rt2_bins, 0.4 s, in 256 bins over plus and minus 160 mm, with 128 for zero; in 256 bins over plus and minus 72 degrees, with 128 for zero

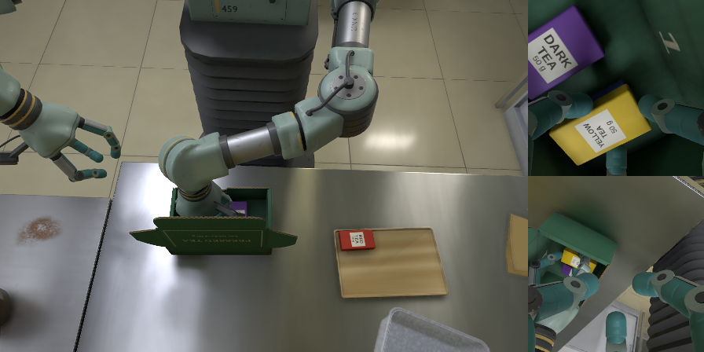R 475 -256 195, 1 42 -91, -100 0 0, 32, tips 0 -24 147, 21 12 147, -21 12 147. L 532 -75 40, 7 1 -100, 100 6 7, 44, tips 0 29 146, 26 -15 146, -27 -15 146. Base. Camera 791 48 789, -45 0 -89, -4 100 2

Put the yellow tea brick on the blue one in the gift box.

0 128 128 128 128 128 128 197 128 128 128 128 128 128 128 128 128 128 128 132 128 128 128 158 128 134 129 135 125 129 121 125 129 128 128 128
